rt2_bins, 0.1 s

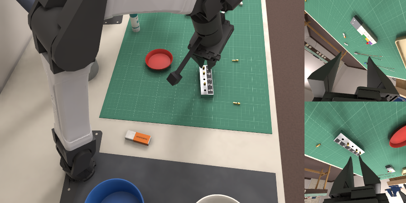R 356 -45 879, 19 32 -93, -86 51 0, 20. L 311 302 943, 62 -5 -79, -41 83 -38, 75. Camera 298 -516 1426, -11 55 -83, 99 6 -10

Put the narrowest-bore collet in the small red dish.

0 127 129 124 129 127 128 186 128 128 128 128 128 128 0
